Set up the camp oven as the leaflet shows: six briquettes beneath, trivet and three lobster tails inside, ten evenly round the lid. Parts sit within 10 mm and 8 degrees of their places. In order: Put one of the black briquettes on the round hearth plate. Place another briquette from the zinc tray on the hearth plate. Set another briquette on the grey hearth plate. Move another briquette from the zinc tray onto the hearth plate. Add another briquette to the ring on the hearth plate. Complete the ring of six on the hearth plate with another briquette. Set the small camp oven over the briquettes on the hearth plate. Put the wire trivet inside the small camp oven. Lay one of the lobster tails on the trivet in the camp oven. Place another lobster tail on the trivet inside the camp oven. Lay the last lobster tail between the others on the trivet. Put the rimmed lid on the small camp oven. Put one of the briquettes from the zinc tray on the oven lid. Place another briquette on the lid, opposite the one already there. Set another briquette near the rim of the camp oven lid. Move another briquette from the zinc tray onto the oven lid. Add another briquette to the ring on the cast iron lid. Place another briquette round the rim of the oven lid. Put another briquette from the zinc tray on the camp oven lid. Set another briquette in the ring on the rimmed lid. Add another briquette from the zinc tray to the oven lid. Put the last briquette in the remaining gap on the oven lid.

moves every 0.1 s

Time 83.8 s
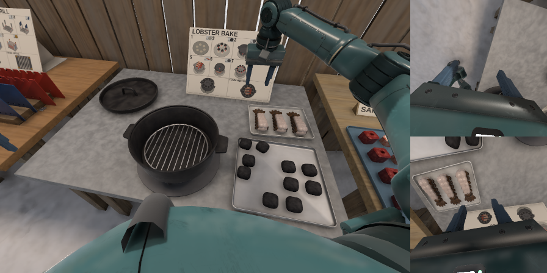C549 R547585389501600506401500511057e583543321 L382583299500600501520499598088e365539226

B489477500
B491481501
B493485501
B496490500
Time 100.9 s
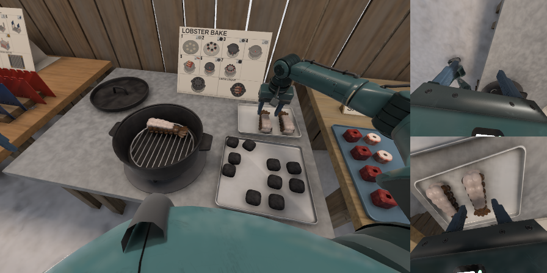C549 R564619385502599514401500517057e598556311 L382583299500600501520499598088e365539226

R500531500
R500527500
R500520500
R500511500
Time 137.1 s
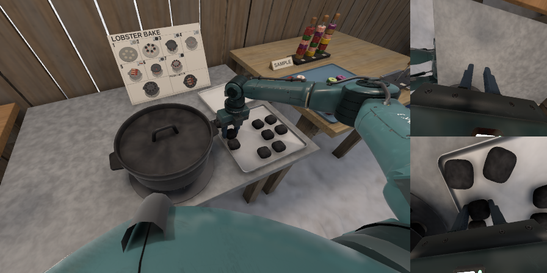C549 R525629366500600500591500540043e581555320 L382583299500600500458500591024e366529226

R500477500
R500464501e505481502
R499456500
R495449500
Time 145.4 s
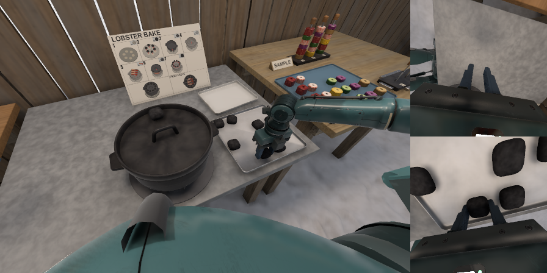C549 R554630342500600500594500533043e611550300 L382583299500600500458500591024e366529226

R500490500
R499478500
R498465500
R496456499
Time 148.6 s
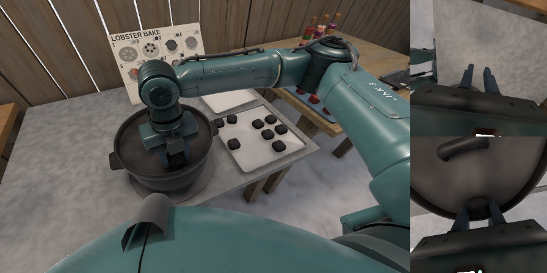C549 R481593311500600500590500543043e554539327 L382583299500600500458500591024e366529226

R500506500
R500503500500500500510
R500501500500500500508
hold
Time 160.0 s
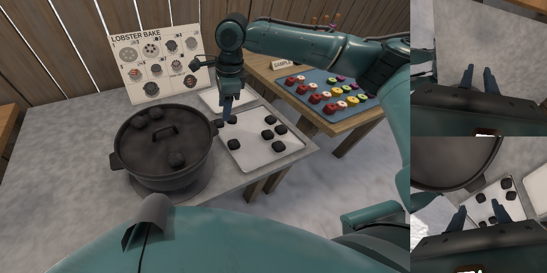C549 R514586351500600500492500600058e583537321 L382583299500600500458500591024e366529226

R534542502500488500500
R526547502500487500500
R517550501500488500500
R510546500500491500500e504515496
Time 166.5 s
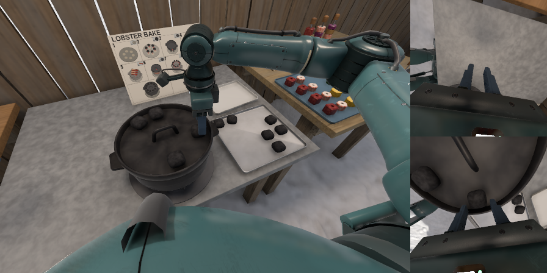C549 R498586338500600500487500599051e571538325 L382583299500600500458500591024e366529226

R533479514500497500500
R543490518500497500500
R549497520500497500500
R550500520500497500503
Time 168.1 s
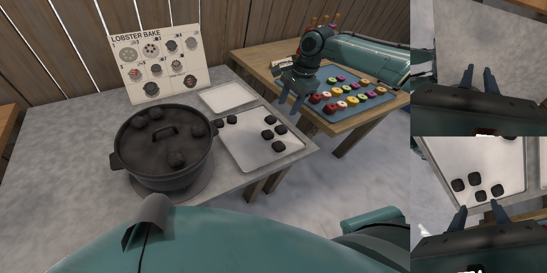C549 R573600369500600499469501595054e609541304 L382583299500600500458500591024e366529226

R517544507501497500500
R511542504
R505534502500498500500
R501523501
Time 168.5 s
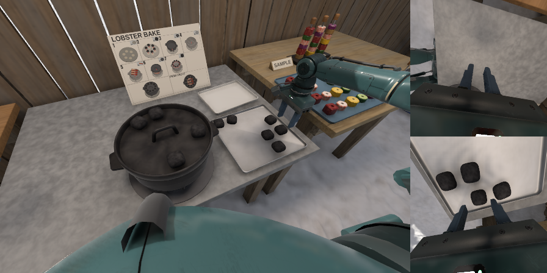C549 R578615371500600499466500594054e609546304 L382583299500600500458500591024e366529226

R500511500
hold
hold
hold
hold
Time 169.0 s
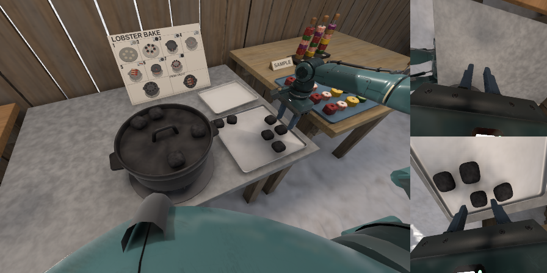C549 R578617371500600500466500594054e608547304 L382583299500600500458500591024e366529226

R498507499500500500503
R497515498
R497521498
R498523499
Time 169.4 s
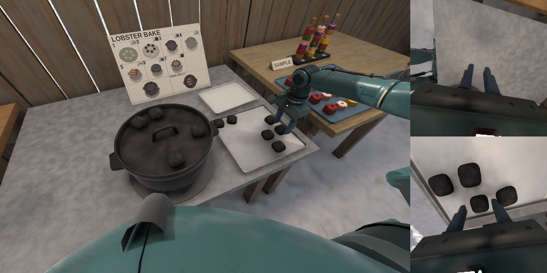C549 R577624370500600500466500594057e608549304 L382583299500600500458500591024e366529226

R499521499
R500516500
R500508500
R500503500
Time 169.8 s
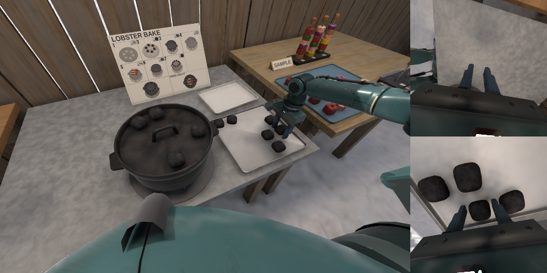C549 R576630370500600500466500594057e606552305 L382583299500600500458500591024e366529226

hold
R500500500500500500476
hold
hold
hold
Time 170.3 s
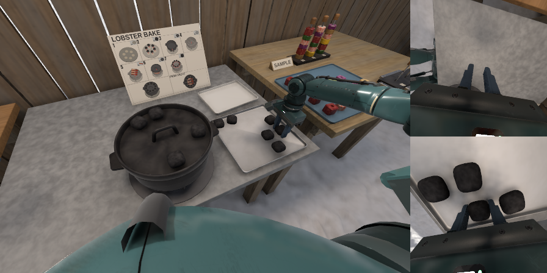C549 R576630370500600500466500594043e606552305 L382583299500600500458500591024e366529226

hold
hold
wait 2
R500490500
R500478500e504489499
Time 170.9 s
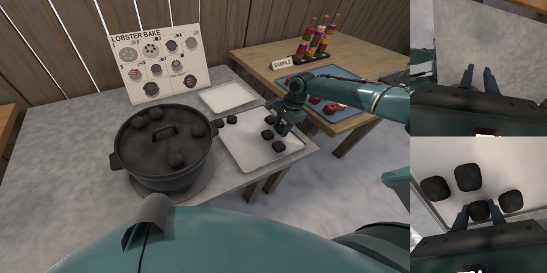C549 R576627370500600500466500594043e606551305 L382583299500600500458500591024e366529226

R498464499500499500500e506484498
R495456498500498500500
R490450496500497500500
R485448494500497500500
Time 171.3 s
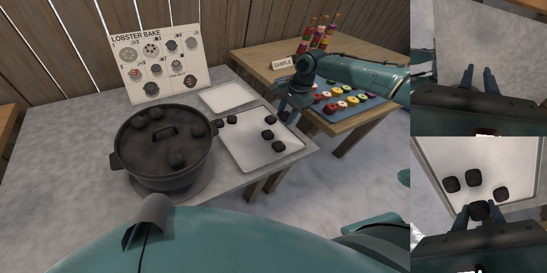C549 R573608369500600500463500593043e609545303 L382583299500600500458500591024e366529226

R479450491500496500500
R474455488499496499500
R467459486499496500500
R462464484500496500500e492487510
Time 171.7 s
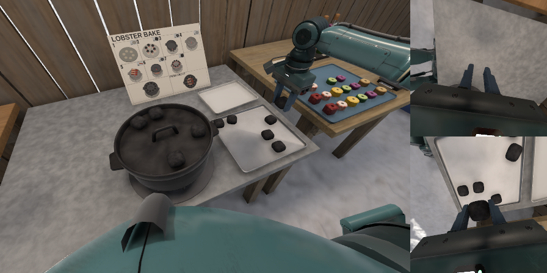C549 R561589364500600500457500590043e609540304 L382583299500600500458500591024e366529226

R458470482500496500500e488488511
R455475481500496500500e484490514
R453481480499496500500e482493515
R452484480499496500500e478493517
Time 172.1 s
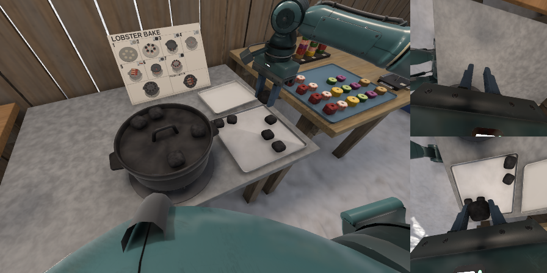C549 R542579355501600500452500588043e602535310 L382583299500600500458500591024e366529226

R451488479500496501500
R450491479500496501500
R450495478500496500500
R449497478500496500500
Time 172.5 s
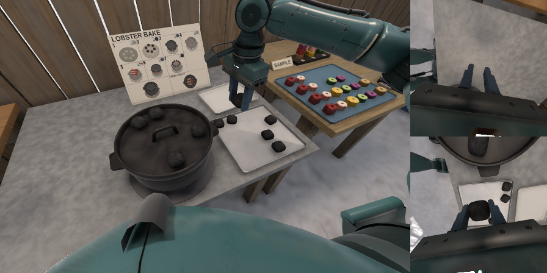C549 R521576346501600500447500585043e591533318 L382583299500600500458500591024e366529226

R450499479500496500500e465495516
R449499478500496501500e461495515
R450500478500496501500e459496513
R450500478500496500500e457497511
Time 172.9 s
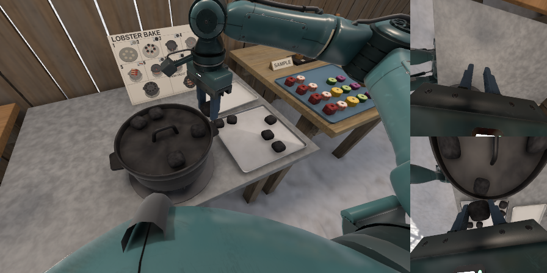C549 R499575337500600500442500582043e574532324 L382583299500600500458500591024e366529226

R450500479500496500500e454498509
R449499478500496501500e453497506 Le500502500
R449500478500496501500e453495502
R450501479500496500500
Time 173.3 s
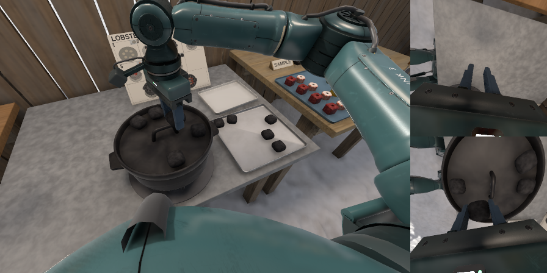C549 R477575328500600500437500578043e554529327 L382582299500600500458500591024e366529226

R450501479500496500500
R451504479500496501500
R454510481500496501500 L500500500
R460515483500497500500
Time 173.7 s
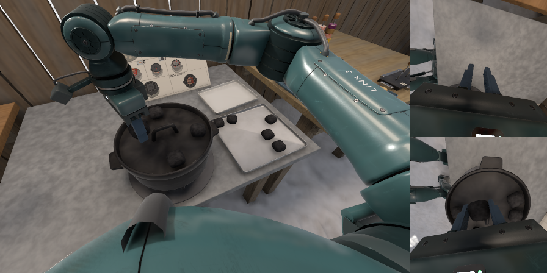C549 R457578319501600500433501574043e534530324 L382582299500600500458500591024e366529226

R474517488500498500500
R486516494500498501500
R495510498
R499504500
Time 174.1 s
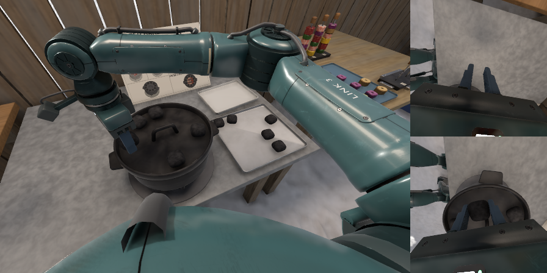C549 R451583316500600499431500573043e526533322 L382582299500600500458500591024e366529226

hold
hold
R500507499
R499515498
R499520498e499506500
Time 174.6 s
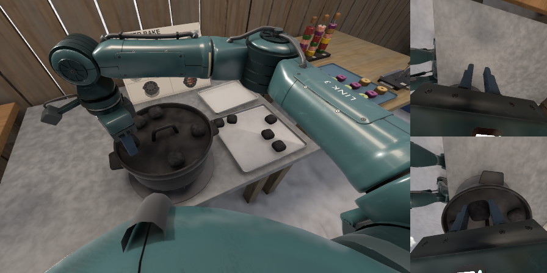C549 R451586316500600500431500573043e526535322 L382582299500600500458500591024e366529226

R500521499
R500517500
R500512500
R500506500
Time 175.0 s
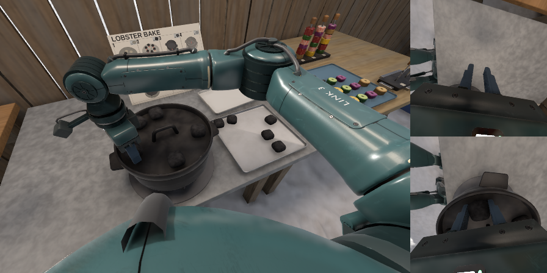C549 R451594316500600500431500573043e526539322 L382583299500600500458500591024e366529226

R500503500500500500510
R500501500500500500508
hold
hold
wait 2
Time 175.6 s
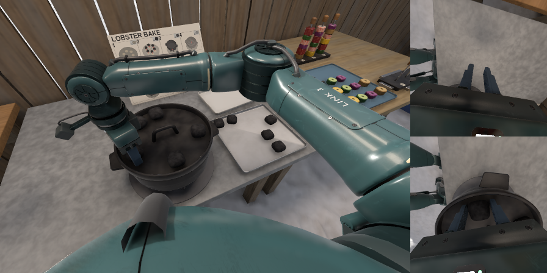C549 R451595316500600500431500573051e526539322 L382583299500600500458500591024e366529226

R500490500
R502479501
R508469505
R517466510500501500500
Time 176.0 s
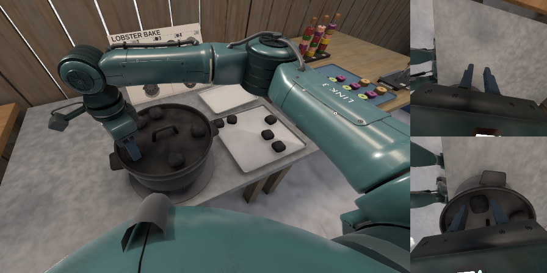C549 R453587317500600500431500573051e527535322 L382583299500600500458500591024e366529226

R530471518500502500500
R541482524500502500500
R546491528500502500500e546494509
R547497527500502500503
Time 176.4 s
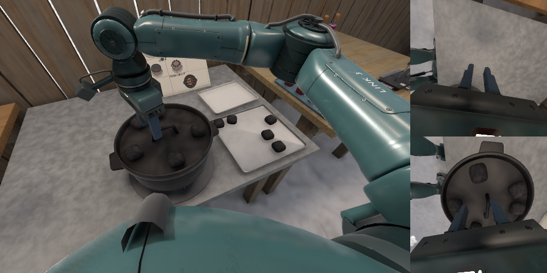C549 R468578326499600500433500575051e543532326 L382583299500600500458500591024e366529226

R547499527500502499500
R547500528500502499500
R547500528500502500500
R548501527500502500500
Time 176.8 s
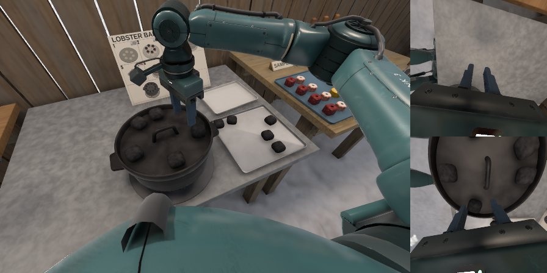C549 R488579338499600500436500577054e562533326 L382584299500600500458500591024e366530226

R547500527500502499500e539499493
R546500528500502499500
R547499528500502500500
R547500528500502500500
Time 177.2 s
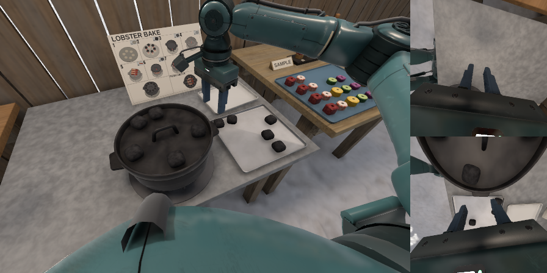C549 R508578349500600500438500578054e578533323 L382583299500600500458500591024e366529226

R547502528500502499503
R547503528500502499500
R547504528500502500500e522500490
R546505527500502500500e521501489
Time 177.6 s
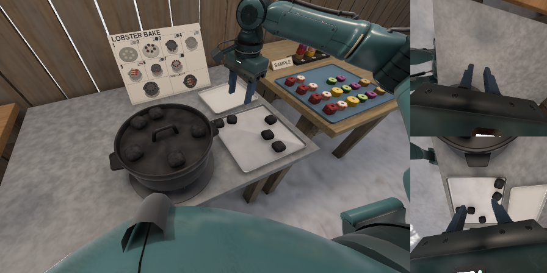C549 R529579361500600500440500580057e589535318 L382583299500600500458500591024e366529226

R546508527500502500500e518502490
R546512527500502500500
R545516527500502500500
R544520526500502499500
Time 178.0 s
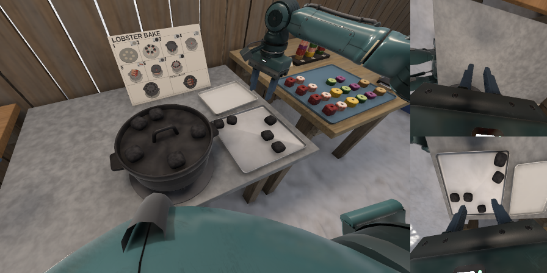C549 R548585373499600499442500582057e596537315 L382584299500600500458500591024e366530226

R541525525501502499500
R538531522501502500500
R533538519501502500500
R527542516500502500500
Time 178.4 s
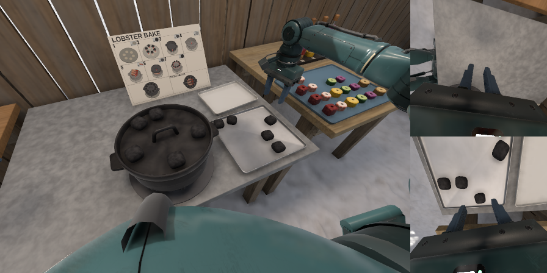C549 R565597382500600500445500583057e597542314 L382584299500600500458500591024e366530226

R518544512500502500500e494513502
R511543507
R506534504501501499500
R502524501
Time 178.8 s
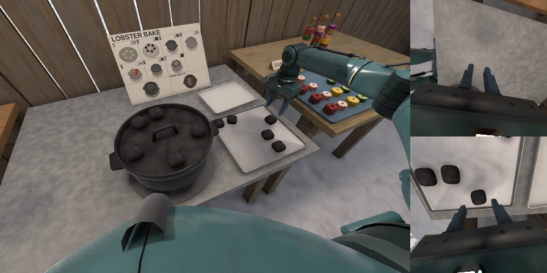C549 R571614385500600499447501585057e594547315 L382583299500600500458500591024e366529226

R500512501501501500500
R500504500
hold
hold
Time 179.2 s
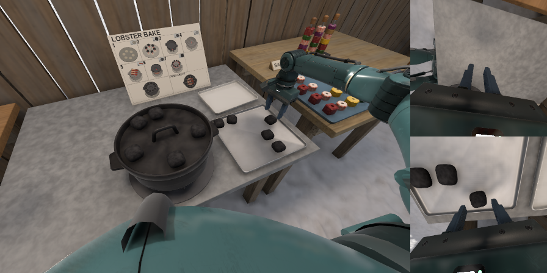C549 R571617386500600500447500585057e593549315 L382583299500600500458500591024e366529226

R498507499
R497515498
R497522497
R499523498
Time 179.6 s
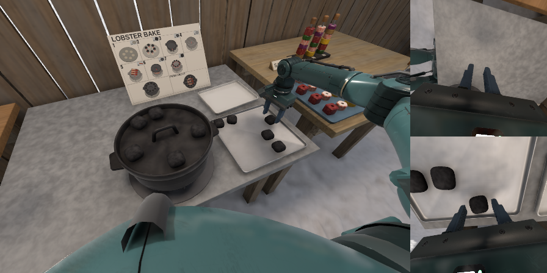C549 R570624385500600500447500585057e593551315 L382583299500600500458500591024e366529226

R500521499
R500516500
R499509500
hold
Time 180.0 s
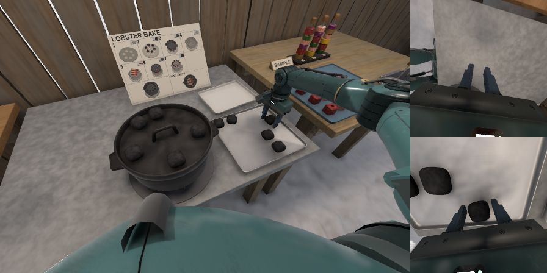C549 R569630385500600500447500585057e591555316 L382583299500600500458500591024e366529226

hold
R501499500500500500476
hold
R500500500
hold
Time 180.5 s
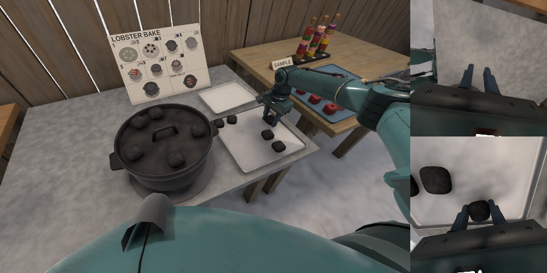C549 R570630385500600500447500585043e591555315 L382583299500600500458500591024e366529226

hold
hold
R500490500
R499478500
